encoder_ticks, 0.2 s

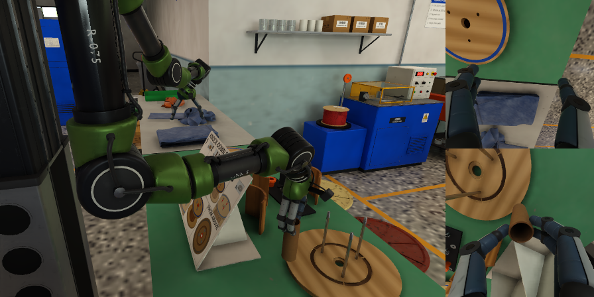R joints -11 -7 100 19 -58 150, 468 -111 956, 0 0 -100, -81 -59 0, 30, tips 0 -24 144, 12 24 146, -12 24 146. L joints 55 34 60 -36 -114 -65, 341 703 1042, 0 0 -100, -100 0 0, 126, tips 0 75 145, 12 -74 147, -12 -74 147. Torso joints 831. Base. Camera 121 -625 1385, 27 89 -36, 96 -29 1
1920,1969,3190,2266,1393,3754,30,0,-24,144,12,24,146,-12,24,146,2679,2432,2730,1643,746,1314,126,0,75,145,12,-74,147,-12,-74,147,831,0,0,2048

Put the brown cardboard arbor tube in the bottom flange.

1949,2090,3101,2223,1378,3825,15,0,-9,140,12,11,142,-12,11,143,2680,2432,2731,1643,746,1313,126,0,75,145,12,-74,147,-12,-74,147,831,0,0,2048
